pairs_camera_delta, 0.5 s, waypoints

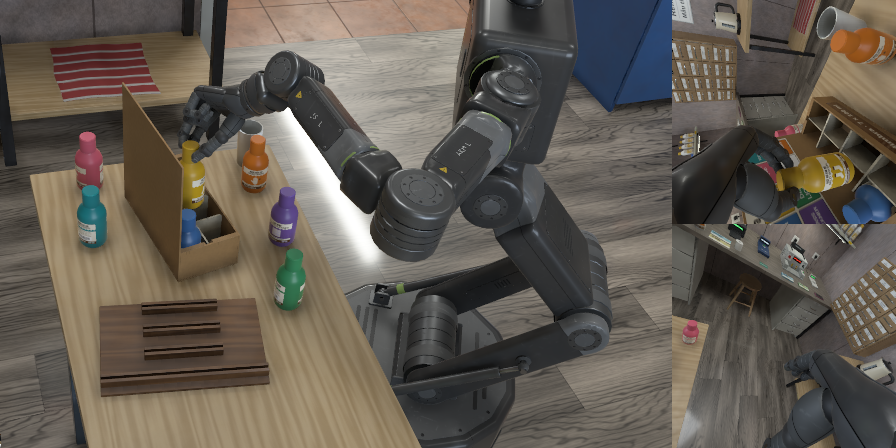R -174 -486 1562, -14 72 68, -98 -20 1, 96, tips 15 -12 123, 21 106 124, 4 106 125, -13 107 122, -28 104 102. L -230 -122 1439, -65 75 14, 49 55 -68, 21, tips 16 -28 124, 23 -64 125, 6 -64 125, -10 -42 56, -22 -42 51. Base. Camera 1117, 14 -72 -68

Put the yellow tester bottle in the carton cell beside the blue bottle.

R: position x=+0 y=+0 z=+0 | L: position x=-24 y=+7 z=+1 rotation rx=-0.7 ry=-9.7 rz=-8.4 grip=-15 thumb thumb_x=+0 thumb_y=-16 thumb_z=-4 index index_x=-1 index_y=+6 index_z=-2 middle middle_x=+1 middle_y=+7 middle_z=-3 ring ring_x=+0 ring_y=+0 ring_z=+0 little little_x=+1 little_y=+1 little_z=+0 | base forward=+0 left=+0 turn_left=+0.0
